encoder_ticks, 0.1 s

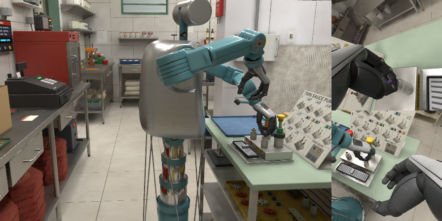R joints 96 107 -73 134 -63 77 -145, 258 -323 334, -35 43 -83, 94 13 -33, 40, tips 15 19 125, 21 74 125, 4 74 125. L joints 74 2 -94 96 37 -69 58, 406 -130 122, 5 4 -100, -74 68 -1, 5, tips 16 -36 124, 24 -55 125, 7 -56 126. Torso joints 402. Base. Camera -53 -1414 529, 1 97 -23, 100 -1 0
3144,3267,1219,3573,1336,2929,396,40,15,19,125,21,74,125,4,74,125,2889,2072,979,3139,2464,1266,2709,5,16,-36,124,24,-55,125,7,-56,126,402,0,0,2048

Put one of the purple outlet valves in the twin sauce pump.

3144,3267,1219,3573,1336,2929,396,40,15,19,125,21,74,125,4,74,124,2887,2072,978,3137,2462,1269,2709,0,15,-41,122,24,-53,125,6,-53,125,402,0,0,2048
